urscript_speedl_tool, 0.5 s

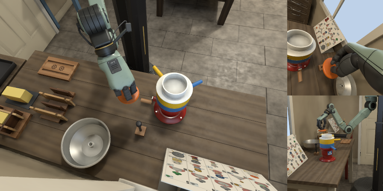R -95 546 311, -1 100 1, 44 1 -90, 5, tips 20 44 148, 31 67 149, 8 70 149, -14 52 67. Base. Camera 847, -6 88 46, 100 6 0

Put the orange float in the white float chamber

speedl(in_tool([0.227, 0.051, -0.048, -0.01, -0.01, -0.09]), a=5)
rq_move(255)
set_thumb([-0.004, -0.007, 0.002])
set_index([0.000, 0.005, 0.001])
set_middle([0.000, 0.004, 0.001])
set_ring([0.000, 0.000, 0.000])
set_base([0.000, 0.000, 0.000])
